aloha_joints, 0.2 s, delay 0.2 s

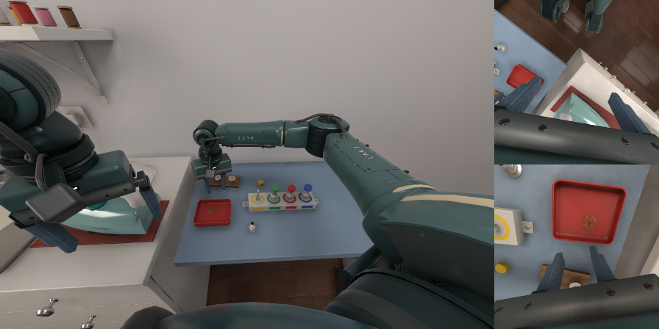R joints 86 31 -92 85 -93 86 -120, 517 -141 76, 0 0 -100, 11 99 0, 42. L joints 104 30 -80 116 -71 100 -91, 343 75 247, 0 0 -100, 0 100 0, 110. Torso joints 349. Base. Camera 105 -41 491, 70 -38 -61, -48 -88 0
[1.823, 0.529, -1.390, 2.029, -1.235, 1.743, -1.593, 1.00, 1.508, 0.541, -1.604, 1.484, -1.621, 1.502, -2.089, 0.38, 0.349, 0.000, 0.000, 0.000]

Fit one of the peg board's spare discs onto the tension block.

[1.823, 0.530, -1.390, 2.029, -1.235, 1.743, -1.593, 1.00, 1.499, 0.557, -1.594, 1.203, -1.610, 1.493, -2.386, 0.38, 0.349, 0.000, 0.000, 0.000]
